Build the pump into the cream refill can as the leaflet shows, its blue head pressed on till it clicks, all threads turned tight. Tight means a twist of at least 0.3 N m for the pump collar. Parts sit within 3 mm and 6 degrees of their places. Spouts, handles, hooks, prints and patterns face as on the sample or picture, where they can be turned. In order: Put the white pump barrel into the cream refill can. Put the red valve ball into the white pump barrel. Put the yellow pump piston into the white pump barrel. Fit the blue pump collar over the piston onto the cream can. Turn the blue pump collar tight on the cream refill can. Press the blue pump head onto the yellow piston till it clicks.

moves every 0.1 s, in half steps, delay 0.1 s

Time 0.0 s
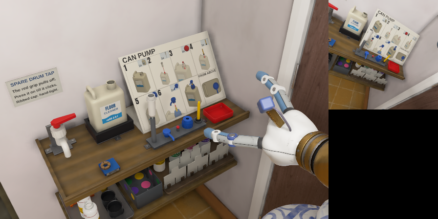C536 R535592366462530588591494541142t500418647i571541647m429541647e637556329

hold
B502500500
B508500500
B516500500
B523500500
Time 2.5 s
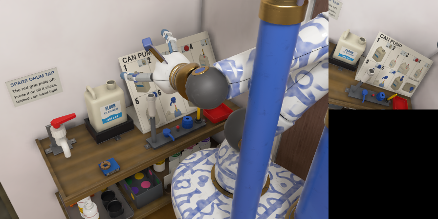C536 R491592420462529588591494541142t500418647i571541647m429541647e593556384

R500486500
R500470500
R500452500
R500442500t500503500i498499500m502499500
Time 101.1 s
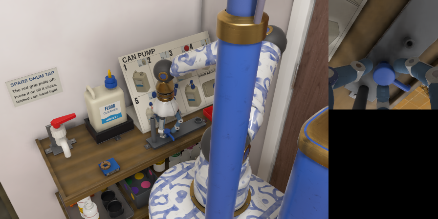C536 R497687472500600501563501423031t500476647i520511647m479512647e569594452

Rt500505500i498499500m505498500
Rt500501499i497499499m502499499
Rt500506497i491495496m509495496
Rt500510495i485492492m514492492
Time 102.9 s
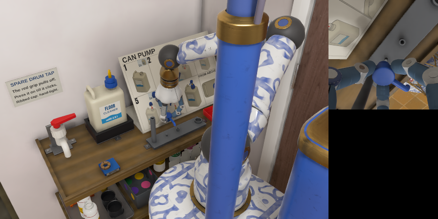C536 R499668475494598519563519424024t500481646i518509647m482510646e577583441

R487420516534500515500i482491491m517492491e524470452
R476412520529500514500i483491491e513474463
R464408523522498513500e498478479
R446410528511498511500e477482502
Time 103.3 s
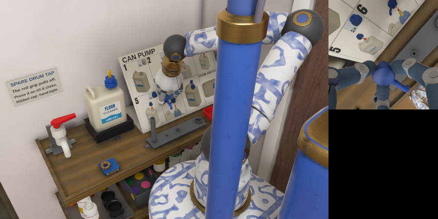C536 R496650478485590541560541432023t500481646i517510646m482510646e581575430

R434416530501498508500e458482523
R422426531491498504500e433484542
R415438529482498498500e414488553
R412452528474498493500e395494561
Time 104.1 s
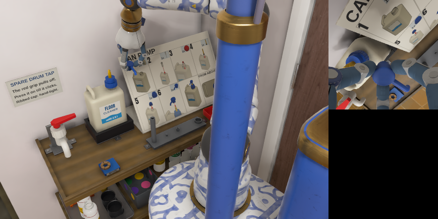C536 R467624489485596525562529427023t500481646i517510646m482510646e549572447

R424488519476500482500
R441492513484500487500
R461496509491500493500
R481496505
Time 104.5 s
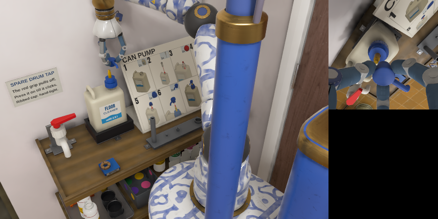C536 R450621493499600504564504423023t500481646i517510646m482510646e521578453

hold
R500498500502500499500
hold
R500500500
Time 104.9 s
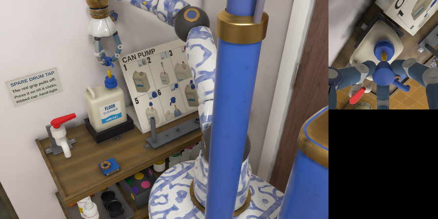C536 R448621493500600503564502423023t500481646i517510646m482510646e516579453

hold
hold
R500512500
R500522500
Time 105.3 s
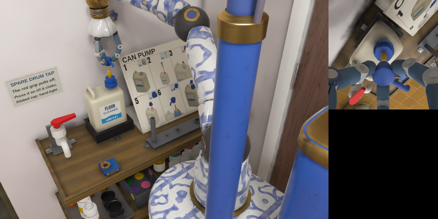C536 R448621493500600503564502423023t500481646i517510646m482510646e516579453

R500524500500502500500
R500520500
R500518500
R501516502
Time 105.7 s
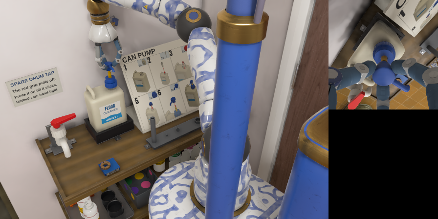C536 R448626493500600503563502422023t500481646i517510646m482510646e517581454

hold
hold
hold
R500510500t500515493i479489488m521490489
R500516500t500524486i468483477m532484478
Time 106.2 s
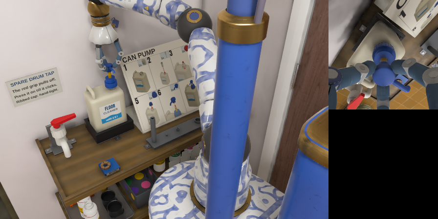C536 R448627493500600503563502422023t500481646i517510646m482510646e518581455

R498522501t500528483i463480471m537481472
R499524503t500528483i463480471
R499526503m537481471
R501526502499500498500i464479471m536479472
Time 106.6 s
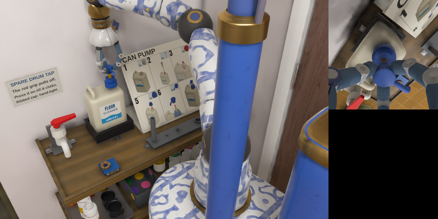C536 R448629493500600503563502422022t500483645i517510646m483510645e518582455

hold
hold
R500518504
R500510504
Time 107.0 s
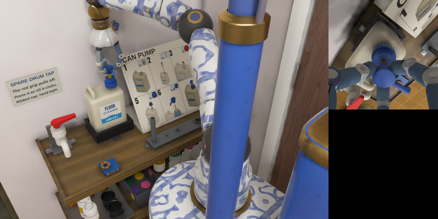C536 R448629493500600503563502422022t500482645i517509645m483510645e518582455

R499504503
R499500503
R501500502
R500500500
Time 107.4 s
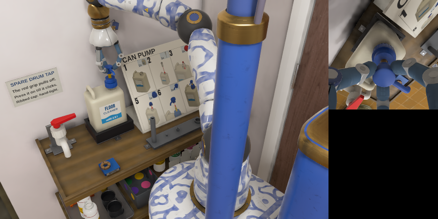C536 R448629493501600503563502422022t500482645i517509646m483510645e518582455

hold
hold
hold
hold
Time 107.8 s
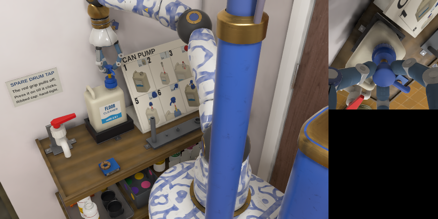C536 R448629493501600503563502422022t500482645i517509646m483510645e518582455

hold
hold
hold
hold
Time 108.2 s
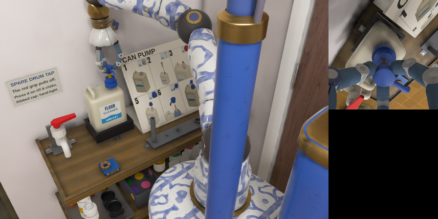C536 R448629493501600503563502422022t500482645i517509646m483510645e518582455

hold
hold
hold
hold
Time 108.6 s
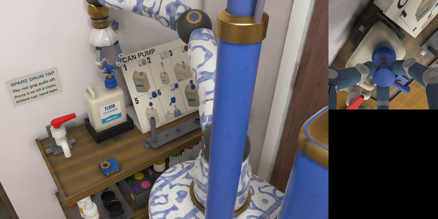C536 R448629493501600503563502422022t500482645i517509646m483510645e518582455

hold
hold
hold
hold
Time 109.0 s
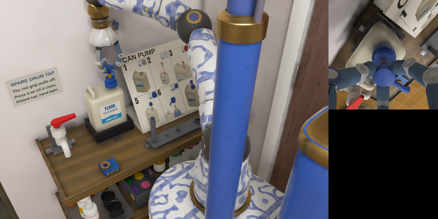C536 R448629493501600503563502422022t500482645i517509646m483510645e518582455

Rt500519490i475485484m526486484
Rt500505498i493496497m507496497
Rt500499500i501500500m499500500
Rt500499500i501501500m499500500
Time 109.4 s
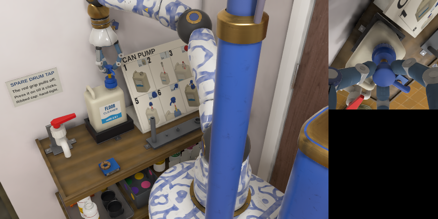C536 R448629493501600503563502422023t500482645i517510646m482510646e518582455

Rt500499500i501501500m499501500
Rt500498500i501501500m499501500
Rt500494500i505503500m496503500
Rt500493500i505503500m495503500
Rm497502500
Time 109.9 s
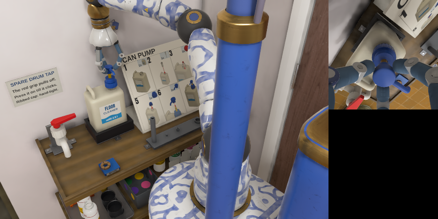C536 R448629493501600503563502422030t500478646i520512646m479512646e518582455

hold
R500494500t500496501i504502500m497502500
R500482500t500490501i508505500m492505500
R501468497503500501500t500485500i512507500m487508500
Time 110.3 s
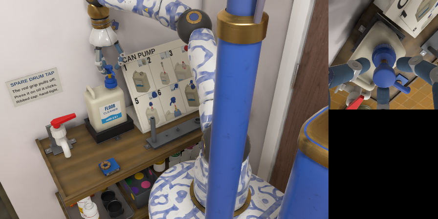C536 R448629493501600503563502422040t500472646i525514646m476514646e518582455

R505454491509500507500t500486500i512507500m487508500
R513444484518500514500t500491500
R524444467527500519500e586438462
R530452451530500521500e602434449
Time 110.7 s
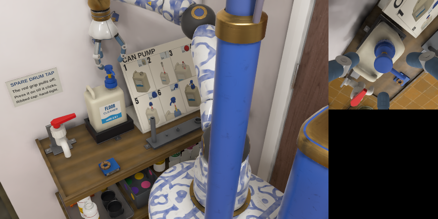C536 R449620492496599510563510423071t500456646i537521647m462522646e522577452

R537464440530500521500e607442443
R537474442527500519500e598456442
R531486453521500515500e573472452
R520492469514500509500e548484468
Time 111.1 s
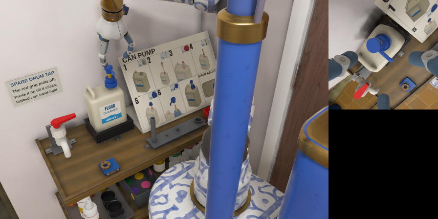C536 R454612483483594529560533427074t500455647i539522646m461523646e544564441

R509498486
hold
R498500501
hold
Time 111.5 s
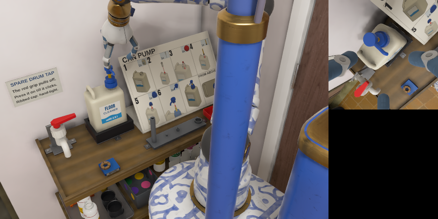C536 R458611477478590538558543431074t500455647i539522646m461523646e550562436

hold
hold
hold
hold
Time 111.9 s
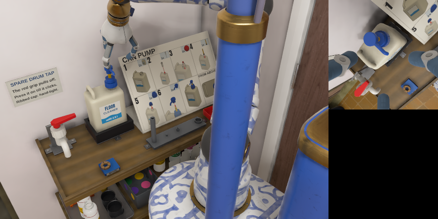C536 R457611477478590537558543431074t500455647i539522646m461523646e550562436

hold
hold
hold
hold
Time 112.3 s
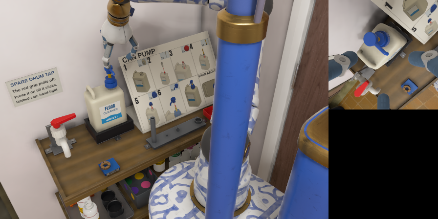C536 R457611477478590537558543431074t500455647i539522646m461523646e550562437

done
